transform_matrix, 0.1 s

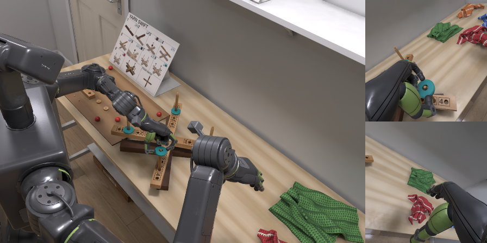R 459 -316 366, 0 0 -100, 100 0 0, 96, tips 15 -12 123, 21 106 124, 4 106 125, -13 107 122, -28 104 102. L 412 5 183, -4 -36 -93, -98 17 -3, 22, tips 17 -21 106, 17 -72 107, 6 -45 63, -10 -42 56, -22 -42 51. Base. Camera 74 -659 1023, 39 63 -67, 89 -45 9
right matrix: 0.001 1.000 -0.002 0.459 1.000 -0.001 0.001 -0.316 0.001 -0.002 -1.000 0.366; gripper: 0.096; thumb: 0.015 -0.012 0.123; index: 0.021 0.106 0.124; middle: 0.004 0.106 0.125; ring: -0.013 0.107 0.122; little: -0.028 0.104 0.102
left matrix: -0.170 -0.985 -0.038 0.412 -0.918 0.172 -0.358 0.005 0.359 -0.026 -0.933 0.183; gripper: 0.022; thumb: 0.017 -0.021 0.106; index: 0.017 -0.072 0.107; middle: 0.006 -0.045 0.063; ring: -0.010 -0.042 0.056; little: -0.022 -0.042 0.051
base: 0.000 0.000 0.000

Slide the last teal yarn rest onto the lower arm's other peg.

right matrix: 0.001 1.000 -0.003 0.459 1.000 -0.001 0.000 -0.316 0.000 -0.003 -1.000 0.366
left matrix: -0.170 -0.985 -0.038 0.411 -0.917 0.172 -0.358 0.004 0.360 -0.026 -0.933 0.178; gripper: 0.007; thumb: 0.017 -0.025 0.105; index: 0.017 -0.068 0.106; middle: 0.006 -0.045 0.062; ring: -0.011 -0.042 0.056; little: -0.021 -0.041 0.051
